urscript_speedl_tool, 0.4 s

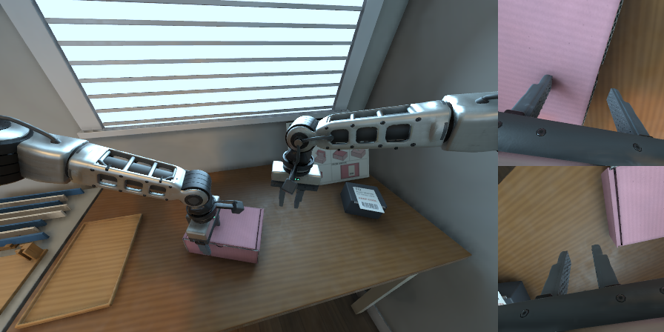R 112 359 315, 0 100 0, -99 0 17, 30. L -109 454 269, 2 100 7, -16 7 -98, 76. Base. Camera 546, 0 60 80, 100 0 0

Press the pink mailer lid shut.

speedl(in_tool([0.000, 0.000, 0.000, 0.00, 0.00, 0.00]), a=5) # right
rq_move(185) # right
speedl(in_tool([-0.001, 0.002, 0.017, 0.00, 0.00, 0.00]), a=5) # left
rq_move(79) # left
set_base([0.000, 0.000, 0.000])
